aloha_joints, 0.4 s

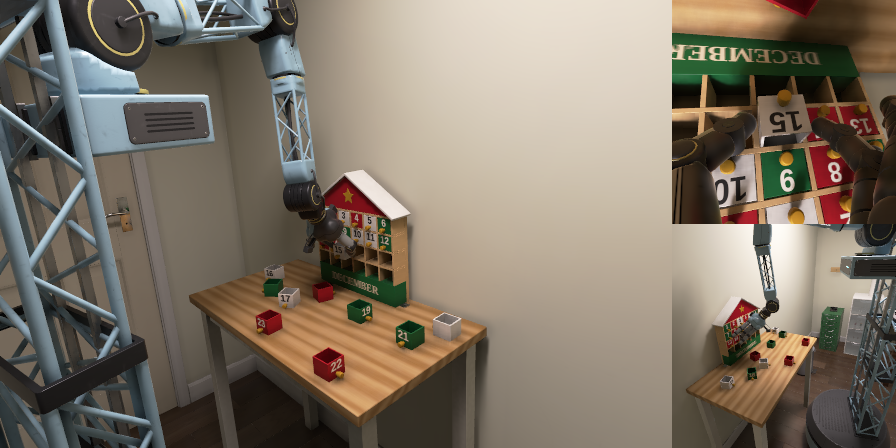R joints -9 73 -7 113 -6 -49 -66, 734 38 159, 68 8 -73, 8 98 18, 58, tips 0 -42 176, 30 104 172, 0 40 178, -30 103 172. Torso joints 859. Camera -294 -697 562, 78 57 -25, 57 -82 -7
[-0.153, 1.278, -0.121, 1.969, -0.108, -0.856, -1.155, 0.38, 0.000, -0.042, 0.176, 0.030, 0.104, 0.172, 0.000, 0.040, 0.178, -0.030, 0.103, 0.172, 0.859]

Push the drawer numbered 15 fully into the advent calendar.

[-0.137, 1.275, -0.100, 2.020, -0.119, -0.927, -1.142, 0.40, 0.000, -0.044, 0.176, 0.030, 0.123, 0.158, 0.000, 0.041, 0.178, -0.030, 0.124, 0.157, 0.859]
